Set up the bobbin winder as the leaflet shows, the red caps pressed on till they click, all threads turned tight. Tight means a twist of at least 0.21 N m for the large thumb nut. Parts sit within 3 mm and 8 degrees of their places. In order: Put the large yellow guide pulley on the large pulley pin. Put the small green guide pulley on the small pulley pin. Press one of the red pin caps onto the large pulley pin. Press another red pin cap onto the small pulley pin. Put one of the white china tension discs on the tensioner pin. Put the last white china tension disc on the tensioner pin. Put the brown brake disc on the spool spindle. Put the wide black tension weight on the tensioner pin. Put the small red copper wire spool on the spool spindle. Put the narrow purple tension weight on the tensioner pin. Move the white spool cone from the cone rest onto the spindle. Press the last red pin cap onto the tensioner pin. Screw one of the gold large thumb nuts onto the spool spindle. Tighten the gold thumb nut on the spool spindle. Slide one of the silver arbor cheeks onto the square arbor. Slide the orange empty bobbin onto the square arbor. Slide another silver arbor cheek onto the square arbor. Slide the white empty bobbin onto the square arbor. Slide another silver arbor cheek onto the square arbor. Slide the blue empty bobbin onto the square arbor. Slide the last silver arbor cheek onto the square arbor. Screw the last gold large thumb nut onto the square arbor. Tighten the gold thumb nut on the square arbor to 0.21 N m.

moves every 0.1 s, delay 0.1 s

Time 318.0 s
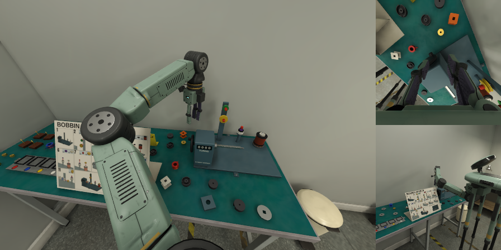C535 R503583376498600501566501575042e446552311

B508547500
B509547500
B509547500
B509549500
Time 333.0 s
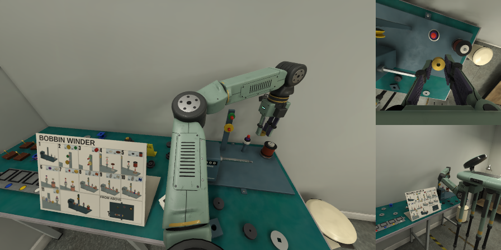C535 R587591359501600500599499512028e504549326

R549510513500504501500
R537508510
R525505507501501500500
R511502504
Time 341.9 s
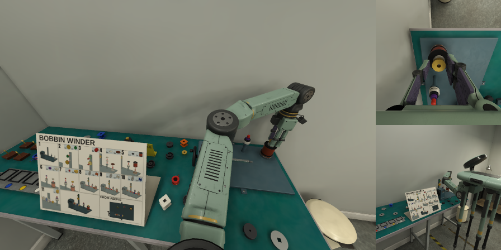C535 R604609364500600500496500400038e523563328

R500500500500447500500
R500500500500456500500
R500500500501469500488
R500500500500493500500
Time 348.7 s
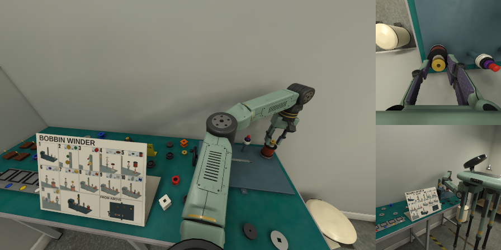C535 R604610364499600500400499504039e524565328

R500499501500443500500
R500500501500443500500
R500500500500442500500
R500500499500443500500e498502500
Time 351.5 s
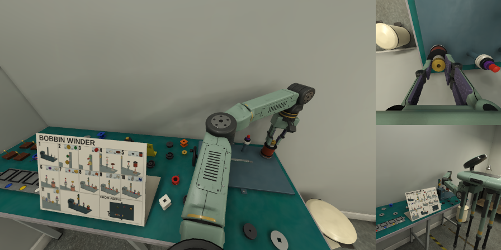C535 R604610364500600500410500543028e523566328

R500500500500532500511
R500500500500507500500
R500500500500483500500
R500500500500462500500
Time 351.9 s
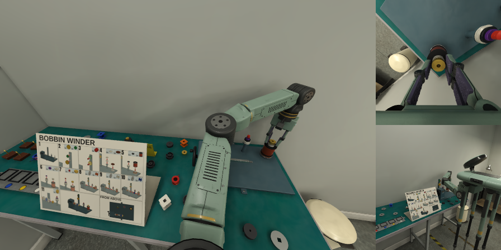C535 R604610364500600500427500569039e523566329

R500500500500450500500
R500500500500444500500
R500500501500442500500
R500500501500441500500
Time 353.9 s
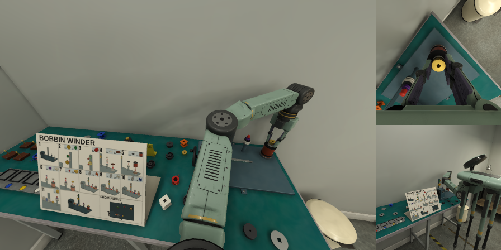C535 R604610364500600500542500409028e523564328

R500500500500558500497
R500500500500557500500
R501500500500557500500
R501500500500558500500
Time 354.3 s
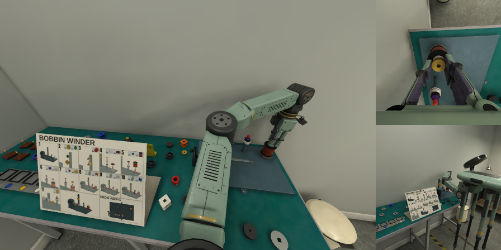C535 R604610364499600500463500407028e523565328

R500500500499558500500
R500500500499558500500
R500500500500557500500
R500500500500558500500
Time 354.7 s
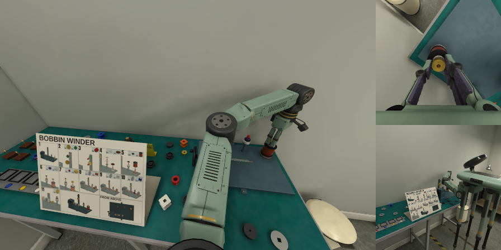C535 R604610364499600500411499454028e523566328

R500500500500558500500
R500500500500558500500
R500500500500555500500
R500500500500546500500
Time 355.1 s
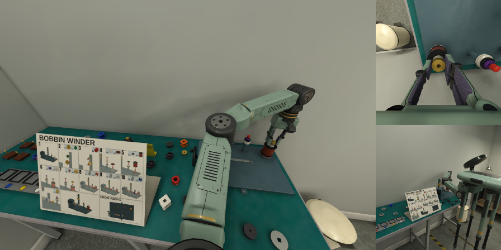C535 R604610364500600500410499544028e523566329

R500500500500533500500
R500500500500519500500
hold
hold
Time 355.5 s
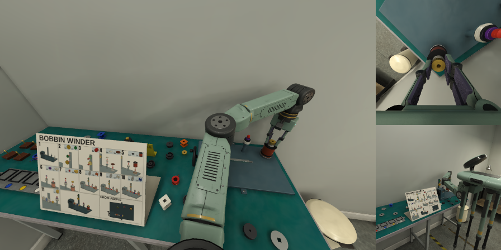C535 R604610364500600500435500576028e523567329

hold
R500500500500488500511
R500500501500475500500
R500500501500460500500
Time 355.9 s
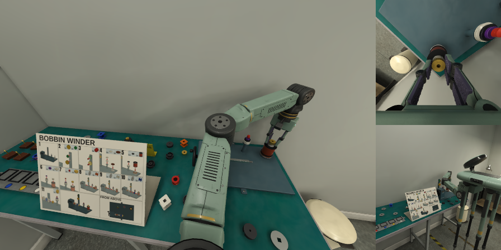C535 R604610364500600500431500573028e523567329

R500500500500449500500
R500500499500444500500
R500500500500442500500
R500500500500443500500
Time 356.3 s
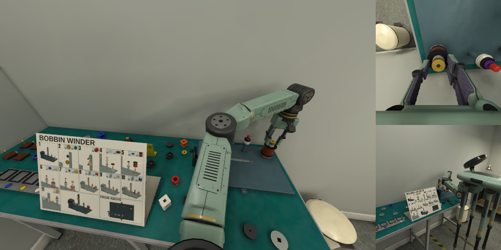C535 R604610364499600500400499505039e523566328

R500500500500443500500
R500500500500443500500
R500499501500443500500
R500499501500442500500
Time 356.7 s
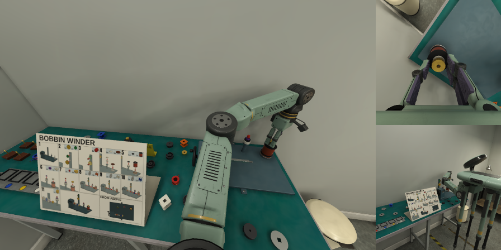C535 R604610364499600499428499430039e523564328

R500500500501443500500
R500501499501443500500e498501501
R500500499500444500500
R500500500500443500500
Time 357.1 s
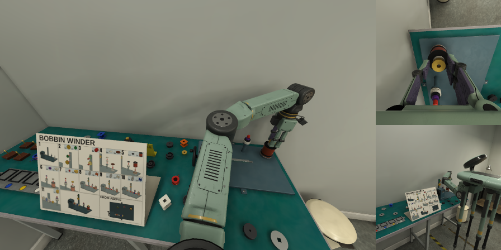C535 R604610364500600500492500400039e523564328

R500500501500444500500
R500500500500454500500
R499500500500467500487
R500500500500493500500
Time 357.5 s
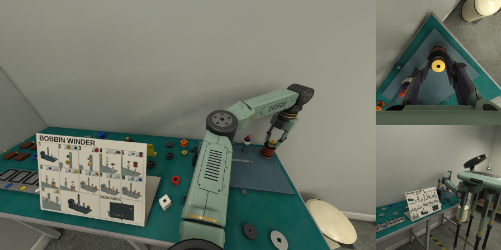C535 R604610364500600500567500426039e523563328

R500500500500517500500
R500500500500538500500
R500500500500551500500
R500500500500556500500
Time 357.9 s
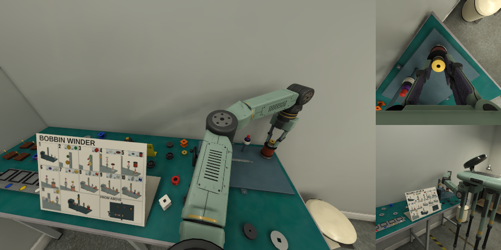C535 R604610364500600500542500409028e523564328

R500500500500558500497
R500500500500558500500
R500500500500557500500
R500500500499557500500
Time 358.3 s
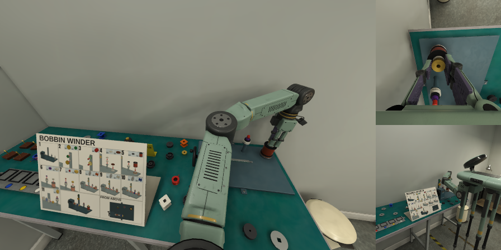C535 R604610364500600500462500408028e523565328

R500500500499557500500
R500500500500557500500
R500500500500557500500
R500500501500557500500
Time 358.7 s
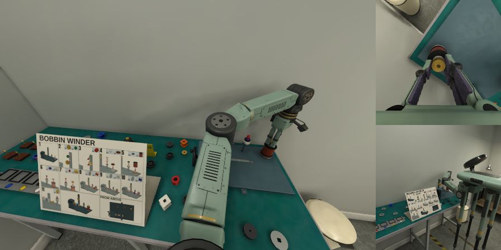C535 R604610364500600500411500455028e523566328

R500500501500557500500
R500500501500558500500
R500500500500557500500
R500500500500547500500
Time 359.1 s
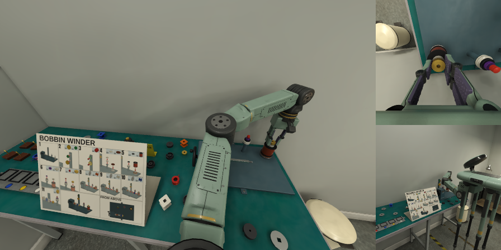C535 R604610364499600500406500534028e523566329

R500500500500533500511
R501500501500508500500
R501500501500483500500
R500500500501462500500
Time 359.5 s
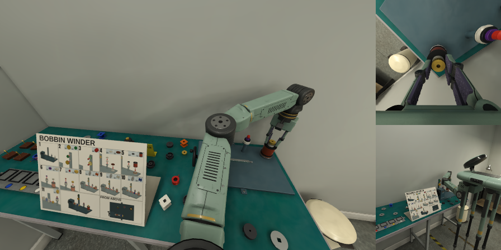C535 R604610364499600500430500572034e524567329

R500500499501449500500
R500500500500443500500
R500500500500442499500
R500500500500443500500
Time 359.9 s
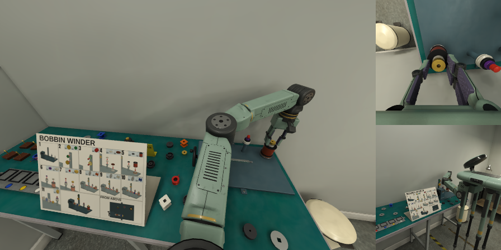C535 R604610364499600500401499514039e524566328

R499500500500442500500
R500500500500443500500e500501500
R500500500500443500500
R500500500500442500500
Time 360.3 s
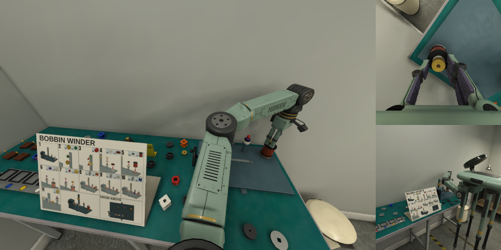C535 R604610364500600500428499431039e523566328

R500500501500442500500
R500499500501443500500
R500499500501443500500
R500500500500443500500
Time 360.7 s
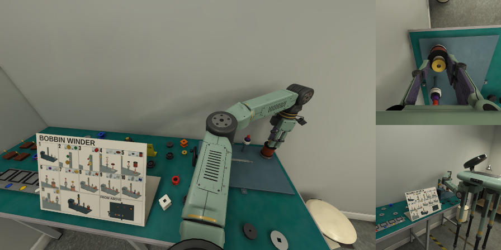C535 R604610364500600500492500400039e523564328

R499501500500444500500
R500500500500453500500
R500500500500468500487
R500500500500492500500
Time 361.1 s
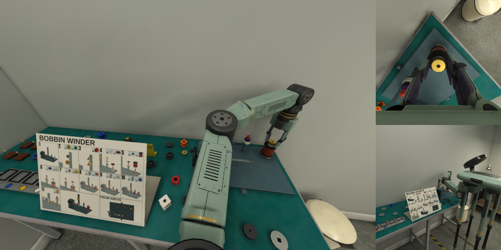C535 R604610364500600500567500426039e523563328

R500500500500517500500
R500500500500537500500
R500500500500549500500
R500500500500554500500
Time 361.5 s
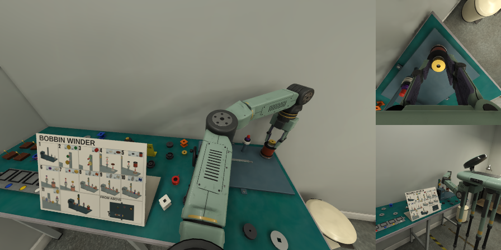C535 R604610364500600500543500410033e523564328

R500500500500555500500
R500500500500556500500
R500500500499555500497
R500500500499555500500
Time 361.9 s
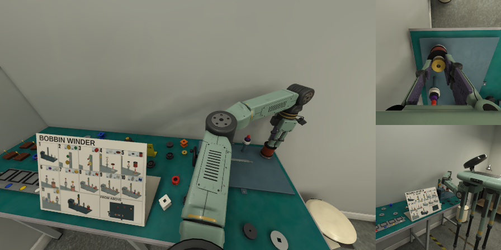C535 R604610364500600500475500403028e523564328

R500500500500556500500
R500500500500556500500
R500500500500555500500
R500500500500555500500
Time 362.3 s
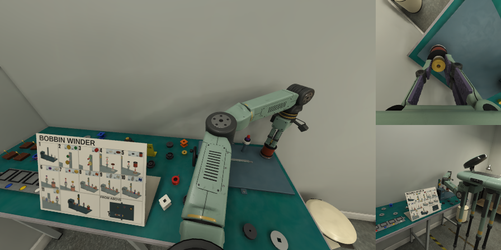C535 R604611364500600500409499458028e523566328

R500500500500554500500
R500500500500545500500
R500500500500533500500
R500500500500518500500
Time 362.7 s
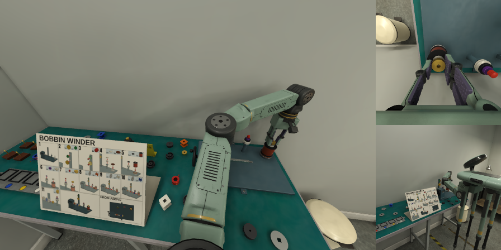C535 R604611364500600500403500526028e523566329

hold
R500500501500501500500
hold
hold
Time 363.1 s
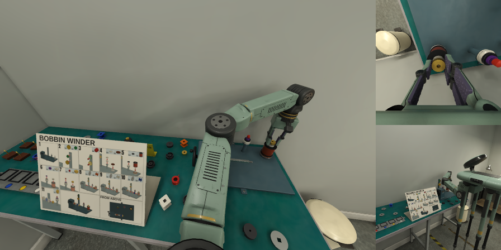C535 R604611364500600500407500536028e523566329

R500500501500490500511
R500500501500479500500
R500500500500467500500
R501500499500460500500
